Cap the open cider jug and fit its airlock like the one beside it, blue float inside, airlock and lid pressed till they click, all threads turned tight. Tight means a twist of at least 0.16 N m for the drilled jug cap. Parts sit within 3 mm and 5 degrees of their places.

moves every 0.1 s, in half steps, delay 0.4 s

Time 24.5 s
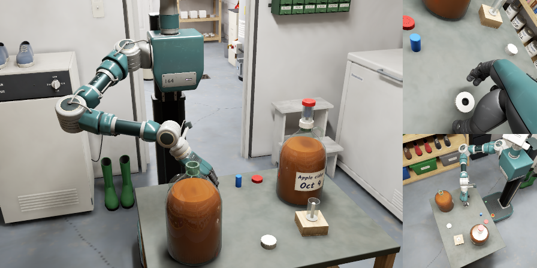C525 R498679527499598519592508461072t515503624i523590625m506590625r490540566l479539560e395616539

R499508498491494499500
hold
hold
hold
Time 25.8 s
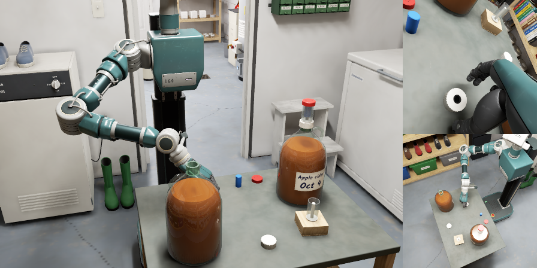C525 R498685523500600500595500470072t515503624i523590625m506590625r490540566l479539560e394619540

R504528505t500504500i500495500m500495500
R504524505t500504500i500495500m500495500
R504518505t500504500i500495500m500495500
R501508504498502501500t500504500i500495500m500495500
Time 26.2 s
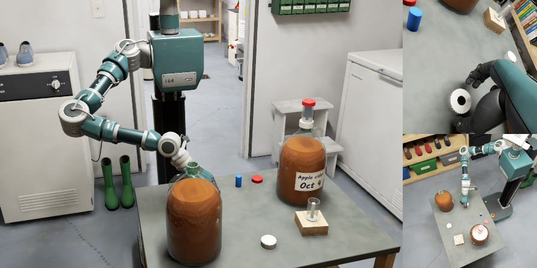C525 R499689524500600500595500470058t515509624i523582625m506583625r490540566l479539560e396621541

Rt500504500i500495500m500495500
R501500502t500504500i500496500m500495500
Rt500504500i500496500m500495500
Rt500499500i500501500m500495500
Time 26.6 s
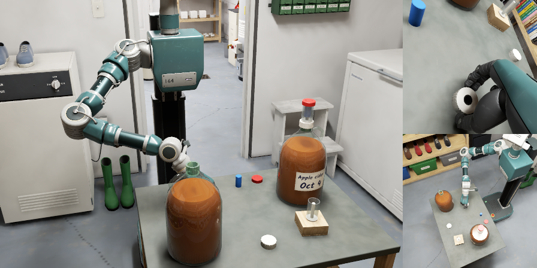C525 R500693524500600500595500470047t515514624i523576625m506577625r490540566l479539560e397623541

Rt500505499i500499499m500498499l500500499
Rt500511498i500497499m500497498r500500498l500500497
Rt501516498i500494499m500496498r500500497l501500497
Rt501513498m500494498r500500497
R499490503t501513498i499493499m500493498r500500497l501501497
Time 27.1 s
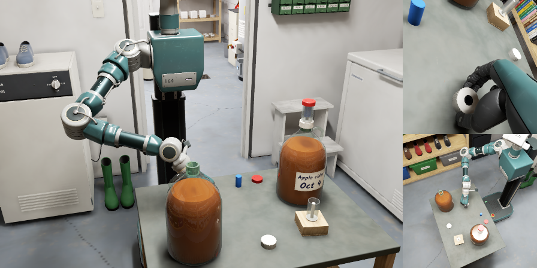C525 R500693524500600500595500469041t515516625i523572625m506572626r490540566l479539560e397624542

R496472499r500500497
R485446493500504500500r500500497l500500498
R474422486500510500500r500500497l500500498
R462404481500514500500
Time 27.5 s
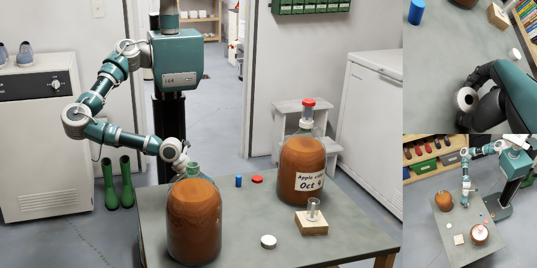C525 R499694524500600500595500469039t515518624i524572625m506572625r490540563l479539557e397624542

R458396476500516500500r500501497l500501498
R456394471501516502500
R457396468501516502500
R459396466500516500500r499501499l500501499
